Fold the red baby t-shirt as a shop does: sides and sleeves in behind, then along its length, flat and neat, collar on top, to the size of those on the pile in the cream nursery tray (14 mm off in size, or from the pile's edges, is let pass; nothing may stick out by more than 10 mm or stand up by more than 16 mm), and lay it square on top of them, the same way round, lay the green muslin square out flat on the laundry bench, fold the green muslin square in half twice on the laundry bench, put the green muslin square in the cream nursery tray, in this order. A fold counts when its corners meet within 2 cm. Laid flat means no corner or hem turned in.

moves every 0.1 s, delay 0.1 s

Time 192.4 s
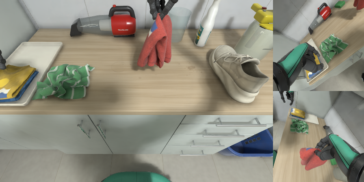C552 R515541354487598489414494551001t515542623i521558625m504558625r487553621l472556610e591539295 L408558313500600500486500401017t515476624i515431625m507457574r490460566l479461560e375518210 E500546

R488501514501511502500
R487501514501510502500t501507497i499494498m500498499
R487500515502511502500t501506498
R487500515502511502500
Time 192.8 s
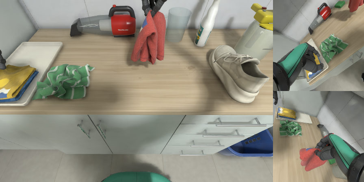C552 R510542361482598493424491564000t515542622i521558625m504558625r487553621l472556610e587539296 L408558313500600500486500401017t515476624i515431625m507457574r490460566l479461560e375518210 E500546

R486501515502511502500t502507498
R486501516502512502500t502510497i500492498m501497499e493497503
R486501516504512502500t502507497i500494498e494496503
R487501516505512502500t502510496i500492497l500499500
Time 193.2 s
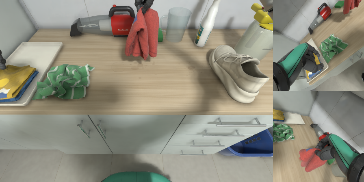C552 R503542368479598499436487576000t515543623i521558625m504558625r487553621l472556610e584538298 L408558313500600500486500401017t515476624i515431625m507457574r490460566l479461560e375518210 E500546

R486502516505512502500t502512495i499490497m500495499r500499500
R486502516505512502500t503515494i499489496m500495498
R487504516504513501500t503517493i499488496m500494498
R487504516504513501500t504520491i500487495m500494497
